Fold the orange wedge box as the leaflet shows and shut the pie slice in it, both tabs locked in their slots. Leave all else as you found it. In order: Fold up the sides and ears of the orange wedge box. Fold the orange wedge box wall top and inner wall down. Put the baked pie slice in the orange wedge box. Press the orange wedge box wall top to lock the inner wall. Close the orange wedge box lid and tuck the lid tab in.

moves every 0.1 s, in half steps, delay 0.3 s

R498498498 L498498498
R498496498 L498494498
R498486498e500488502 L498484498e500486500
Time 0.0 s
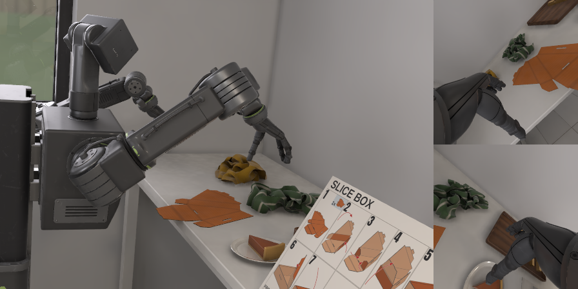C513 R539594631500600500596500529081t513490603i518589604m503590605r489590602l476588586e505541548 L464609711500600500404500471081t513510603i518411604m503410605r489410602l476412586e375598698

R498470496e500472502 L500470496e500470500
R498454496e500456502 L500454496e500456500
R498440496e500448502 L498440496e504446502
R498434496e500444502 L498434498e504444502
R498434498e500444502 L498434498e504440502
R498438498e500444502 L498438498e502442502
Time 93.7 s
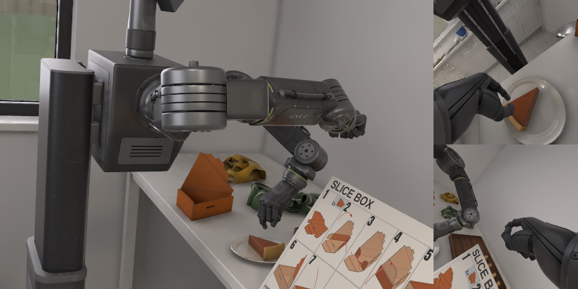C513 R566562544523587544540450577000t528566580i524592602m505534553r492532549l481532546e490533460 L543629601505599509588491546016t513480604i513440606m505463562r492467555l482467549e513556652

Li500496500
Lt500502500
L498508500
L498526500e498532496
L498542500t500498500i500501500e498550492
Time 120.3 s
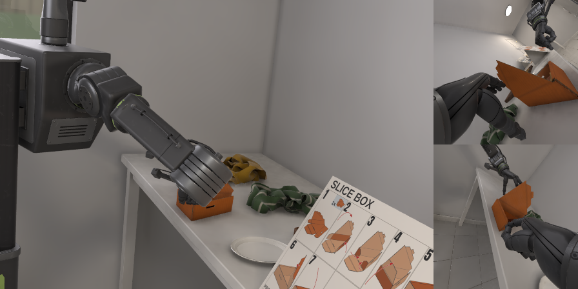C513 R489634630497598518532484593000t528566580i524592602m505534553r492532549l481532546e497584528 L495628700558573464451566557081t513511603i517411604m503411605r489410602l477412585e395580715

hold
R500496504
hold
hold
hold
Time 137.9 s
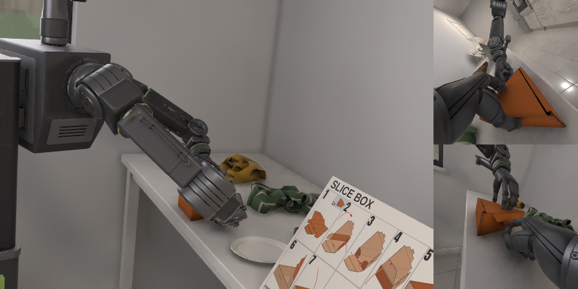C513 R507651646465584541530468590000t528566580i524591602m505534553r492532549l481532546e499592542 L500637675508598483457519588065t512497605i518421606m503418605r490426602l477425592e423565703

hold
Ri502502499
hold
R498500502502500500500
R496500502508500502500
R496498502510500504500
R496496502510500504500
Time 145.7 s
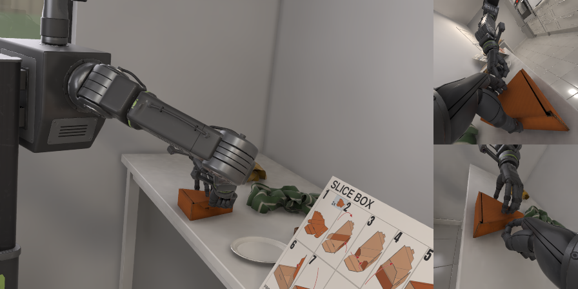C513 R508642645480597515527490596000t528566580i524592602m505534553r492532549l481532546e509575546 L500637675512596475458528587069t513502605i518420606m503420605r490420602l477419589e421568703

R492504504 L498500498504500502500
R492504504 L498500498506500502500
R494504504i501501500 L496500498506500502500
L496500498506500502500
R496500504 L496500498506500502500
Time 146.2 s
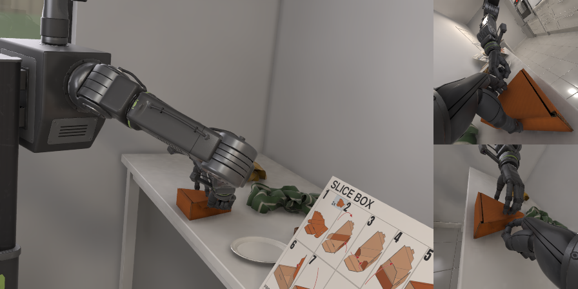C513 R507643646479596517527489596000t528566580i524592602m505534553r492532549l481532546e509576547 L500637675511596476458526587069t513502605i518420606m503420605r490420602l477419589e422567703

R494498502i502501500 L496502498506500502500t500498500
L498502498506500502500m501501500
R494496502 L498502498506500502500
R494496504 L498502498506500502500
L496504498506500502500
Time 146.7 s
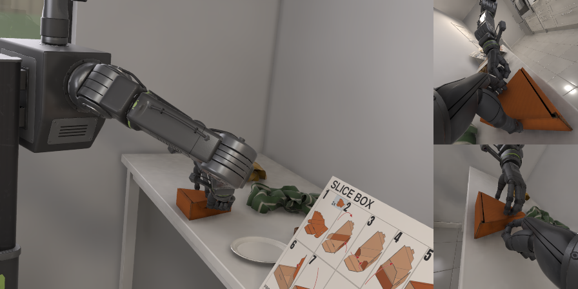C513 R506643647479596517527489596000t528566580i523591603m505534553r492532549l481532546e509577547 L500637675510598480458522588069t513502604i518420606m503420605r490420602l477419589e422566703

R494498506 Lt500498500
R492500506i503503499 L496504500504500502500m499501501
R492500506i504503499
R492500506i504504498 Lt500498500i500500499
R492500506 Lm500501502
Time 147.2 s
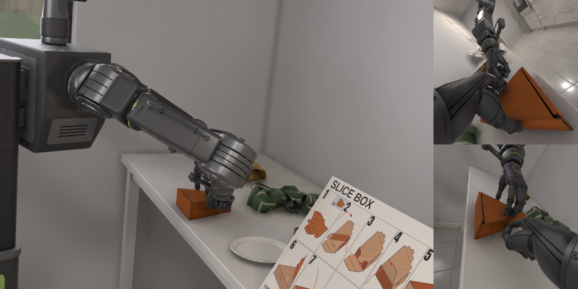C513 R506643647479596517528490596000t528566580i523590604m505534553r492532549l481532546e509577548 L500637675509598483457519588069t512502604i518420606m504420604r490420602l477419589e423564703

Ri505504497
R494500504 Lt501498501
Ri505506497 Li500500501m499501502
Ri505505498
R496498500
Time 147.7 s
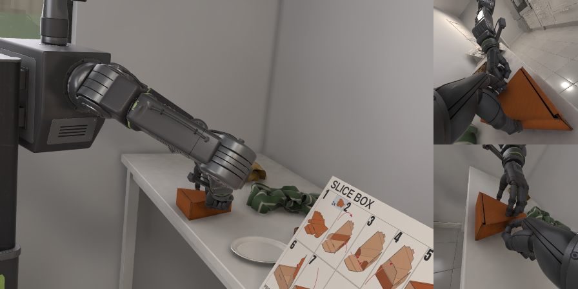C513 R505644648479596517528489595000t528566580i523590603m505534553r492532549l481532546e509578548 L500637675509598483458519589069t512501604i518420605m504420605r490420602l477419589e423564703

R500498498i505505498
R502496494i505505497 Lm499500501
R504496492502498500500i504506497 Lt501498500
R506498490504498502500i503505498 Lm499501500
R509500488508498504500i502505498
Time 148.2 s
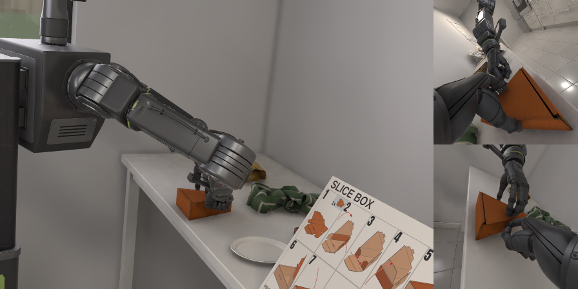C513 R505644648479596517528490596000t528566580i525591602m505534553r492532549l481532546e509578548 L500636675509598483458519589068t512501605i518420606m504420606r490420602l477419589e423564703

R506500490
hold
R500498500502500500500i500500501
Ri499499501
R498500500i499500500
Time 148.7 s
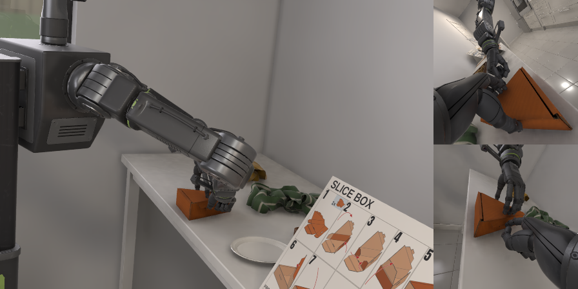C513 R507644646477595520527487595000t528566580i527596600m505534553r492532549l481532546e509576546 L500637675509598483458519589068t512501604i518420606m503420605r490420602l477419589e423564703

Ri499500500 Lt502499500
Ri498499500
Ri498498501
R498500498502500502500i498497501
R504502490508500504500i499497501
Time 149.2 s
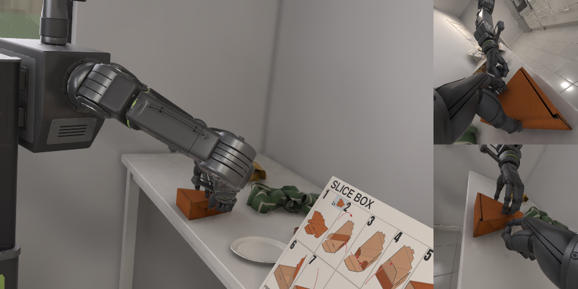C513 R507644645477595520527486595000t528566580i526596600m505534553r492532549l481532546e509576546 L500637675509598483458519589069t512501604i518420606m503420605r490420602l477419589e423564703

R511502482514500509500i499497501
R519504477520500511500i500498501 Lm499502501
R519502479518500509500 Lt502499501
R515502487512502505500
R506500494
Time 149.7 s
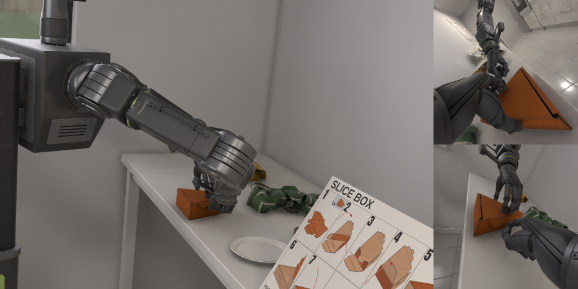C513 R508644644474593525527483595000t528566580i524592602m505534553r492532549l481532546e509574544 L500637675509598483458519589069t513501604i518420606m503419605r490420602l477419589e423564703

hold
Ri500501500
hold
R496498502
R490492508494498498500 Lt501498500
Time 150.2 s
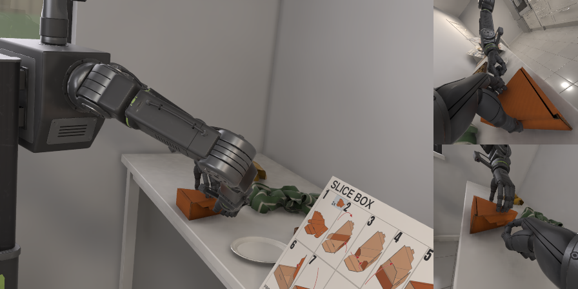C513 R511644642472591531528477593000t528566580i524592602m505534553r492532549l481532546e508574542 L500637675509598483458519589069t513501605i518420606m503420605r490420602l477419589e423564703

R485484513490498496500e521464527
R481480517486498493500e521466529
R483480517488498493500e513480523 Lm500502501
R485490515494500496500e505498514
R489498514502500500500
R488510509510500504500 Lt501499500m499503501
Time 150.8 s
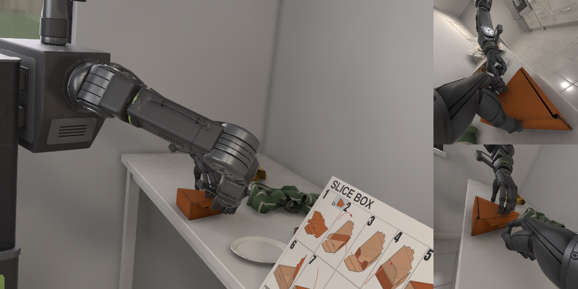C513 R509642644473593526527481595000t528566580i524593602m505534553r492532549l481532546e511570546 L500637675509598483458519589069t513501605i518420606m503420605r490420602l477419589e423564703

R492516510514500507500
R492520510516502509500e516480539
R494520508516500509500i500501499e520468549
R496518506514500507500e518470549
R496518500512498507500i501500500e512480539
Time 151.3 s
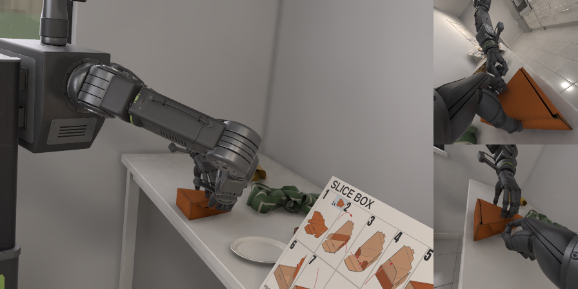C513 R507643646472592528527479594000t528566580i524593602m505534553r492532549l481532546e512570548 L500637675509598483458519589069t513501604i518420606m503420605r490420602l477419589e423564703

R498518498508500506500i501499500e507492528
R498520496506500504500 Lt501498500
R498522498506500504500i501498501
R496522500506498502500i500498501
R496518504506500502500
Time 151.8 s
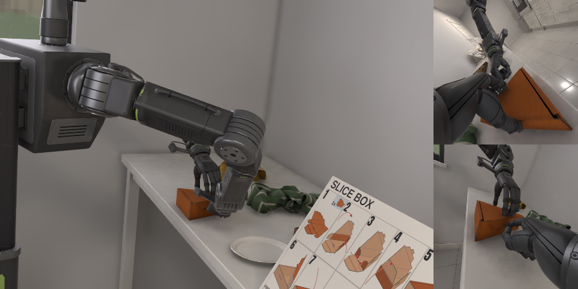C513 R506647647467587538529471591000t528566580i524593601m505534553r492532549l481532546e514566556 L500637675509598483458519589069t513502604i518420606m503420605r490420602l477419589e423564703

R496514506504500502500 Lm500503501
hold
R496504502i500501500
hold
hold
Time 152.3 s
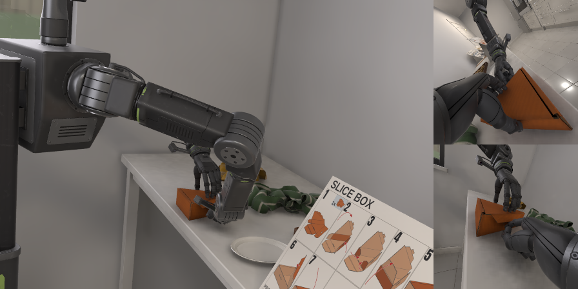C513 R506651648465584541529468590000t528566580i525591602m505534553r492532549l481532546e514568558 L500637675509598483458519589069t513501604i518420606m503420605r490420602l477419589e423564703

hold
hold
Lt501498501
R498500500502500500500
R498500502506500502500e498510502
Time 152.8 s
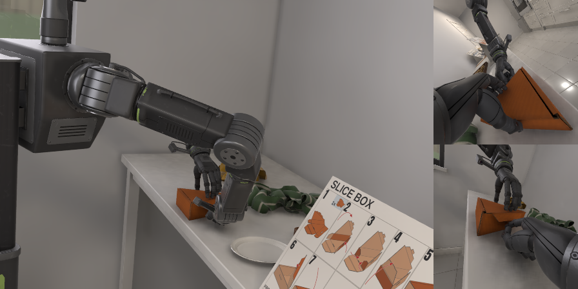C513 R506651648465584541529468590000t528566580i525592602m505534553r492532549l481532546e514568558 L500637675509598483458519589069t513501604i518420606m504420605r490420602l477419589e423564703

R496498502510500504500e496514498
R496496502510500506500i500501499
R496494500510500506500
R498492500i500501499
R498492500
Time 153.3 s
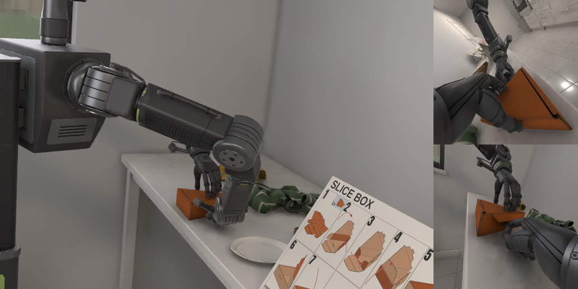C513 R505651648463582544530465589000t528566580i524592602m505534553r492532549l481532546e514570558 L500637675509598483458519589069t513501605i518420606m504420605r490420602l477419589e423564703

R500492498
R500490498
Ri501501500
Lt501499500
hold
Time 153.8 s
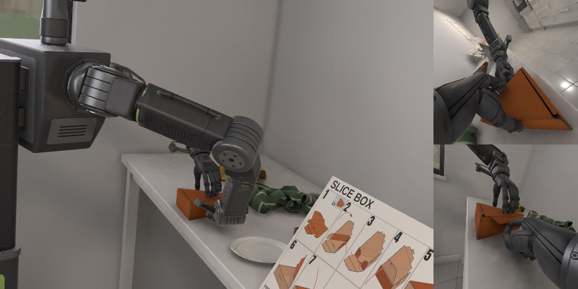C513 R505650648462580546530463588000t528566580i523591602m505534553r492532549l481532546e514569557 L500637675509598483458519589069t513501605i518420606m504420605r490420602l477419589e423564703

Ri502502499 Lm499504500
hold
Ri502503499 Lt501498500
R498496498496500496500
R502494494488500491500
R506490490479500487500i502502499
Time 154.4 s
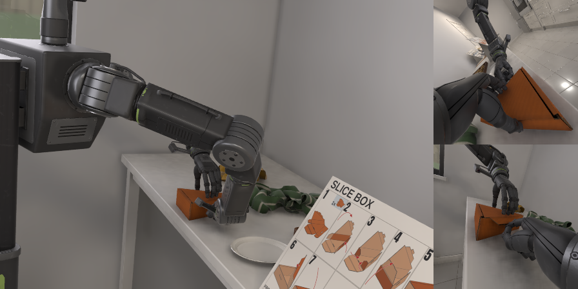C513 R506649648462580546531464588000t528566580i523591602m505534553r492532549l481532546e514569557 L500637675509598483458519589069t513502605i518420606m503420605r490420602l477419589e423564703

R511486488473500483500i502502499 Lt501498500
R511482488467500480500 L496504500498498500500i500499499m499504501
R509478488463498480500 L496504502496498498500
R507474488463498480500 L496502504492500498500
R504468490465498480500i500501500 L496500504490500496500m499503501
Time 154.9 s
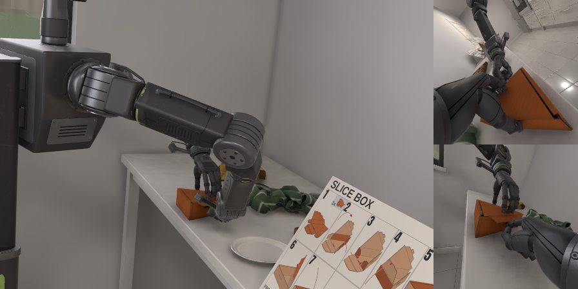C513 R507648646468587537528472592000t528566580i525593602m505534553r492532549l481532546e514567553 L500637675509598483458519589069t513502604i518420606m503420605r490420602l477419589e423565703

R502470494471500483500 L496498502490500496500
R500478498481500487500i499500500 L496498502i500501501
R498488500 Lt501498501
Ri499499500 Lm501501500
hold
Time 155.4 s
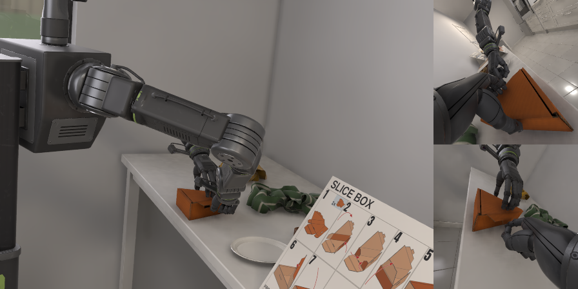C513 R509643643480597514525492596000t528566580i525594602m505534553r492532549l481532546e513566550 L500637675511597477458525587068t513501604i518419605m502422606r490420602l477419589e421567703

Ri500499500 Lm501500500
R496496500498500498500 L496498500
R498486498490500494500 L494498500496500498500m501499500
R498478496484500489500 L494496502494500498500
R498480496486500491500 L494498500494500498500t500499500m500499500
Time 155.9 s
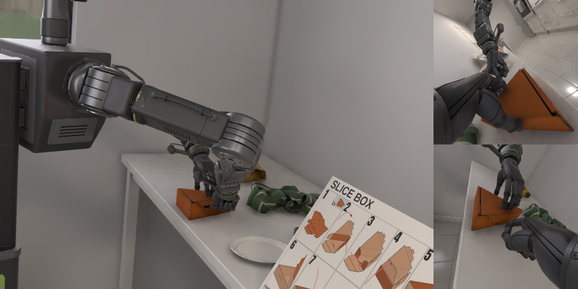C513 R510642643482598511525494597000t528566580i524592602m505534553r492532549l481532546e513566550 L500637675511597477458526587067t513501605i518420606m503422606r490420602l477419589e421567703

R498488498490500494500
hold
hold
R496500500500500500500 Lt500500499
Lm500499499
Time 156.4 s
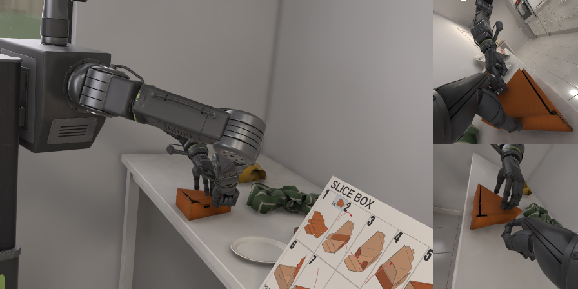C513 R510640642487599503525500597000t528566580i524592602m505534553r492532549l481532546e514564550 L499636675512596474459529586067t513500605i518420606m503421606r490420602l477419589e421568704

Lt500501500
hold
R496500498 L496498500
hold
Li500500499
R496498500
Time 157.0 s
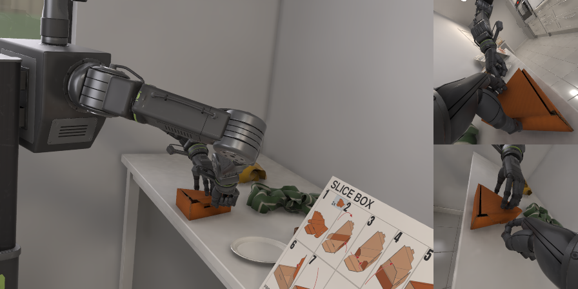C513 R510640642487599503525500597000t528566580i524592602m505534553r492532549l481532546e514564551 L499636675512596474458529586069t513501604i518420606m503420605r490420602l477419589e421568704

hold
Lm500500501
hold
R494496502 Li500500501m500501501
R492490504 L496500500498500498500
R488486505
R488488507502500500500
